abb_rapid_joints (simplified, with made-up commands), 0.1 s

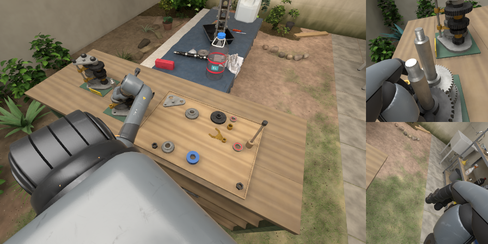R joints 5 135 -29 134 70 -17 62, 486 -381 331, 0 0 -100, 100 0 0, 96, tips 17 -13 122, 29 106 123, 6 107 125, -18 107 121. L joints -5 18 31 91 -20 -80 106, 344 679 112, 33 20 -92, 59 -80 4, 16, tips 17 -24 108, 26 -67 111, 6 -45 64, -14 -43 56. Torso joints 815. Base. Head 43 54. Camera 103 49 720, 43 40 -81, 68 -73 0
T_ROB_R: MoveAbsJ [5.0,135.1,-28.6,134.0,69.7,-17.2,62.4], v10, fine, tool0;
T_ROB_R: g_MoveTo 96.0;
T_ROB_R: Set_thumb [16.8,-12.7,121.9];
T_ROB_R: Set_index [29.1,106.0,123.5];
T_ROB_R: Set_middle [5.6,107.0,124.6];
T_ROB_R: Set_ring [-18.0,106.8,121.1];
T_ROB_L: MoveAbsJ [-5.2,17.8,30.9,90.7,-19.5,-79.8,105.6], v10, fine, tool0;
T_ROB_L: g_MoveTo 15.7;
T_ROB_L: Set_thumb [17.4,-23.9,108.2];
T_ROB_L: Set_index [25.8,-67.2,110.6];
T_ROB_L: Set_middle [5.6,-45.0,63.5];
T_ROB_L: Set_ring [-13.6,-43.1,56.2];
Set_torso [815.1];
Set_base [0.0,0.0,0.0];
Set_head [43.1,53.9];

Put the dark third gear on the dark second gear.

T_ROB_R: MoveAbsJ [5.0,135.2,-28.5,134.1,69.7,-17.3,62.5], v10, fine, tool0;
T_ROB_L: MoveAbsJ [-5.1,17.8,31.0,90.4,-19.3,-79.9,105.5], v20, fine, tool0;
T_ROB_L: g_MoveTo 18.9;
T_ROB_L: Set_thumb [17.4,-20.9,108.2];
T_ROB_L: Set_index [25.8,-69.2,110.6];
T_ROB_L: Set_middle [5.6,-44.5,64.2];
T_ROB_L: Set_ring [-13.5,-43.1,56.1];
